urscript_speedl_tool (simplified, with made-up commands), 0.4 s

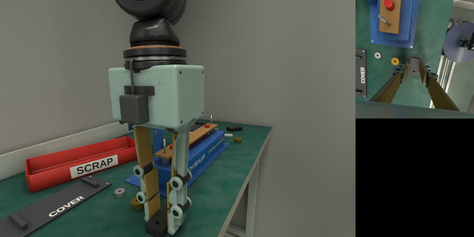R -31 230 286, 0 100 0, 85 0 -52, 36. Camera 257, -1 23 97, 100 3 0

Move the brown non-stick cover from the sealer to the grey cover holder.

speedl(in_tool([0.000, 0.000, -0.013, 0.00, 0.00, 0.00]), a=5)
rq_move(185)
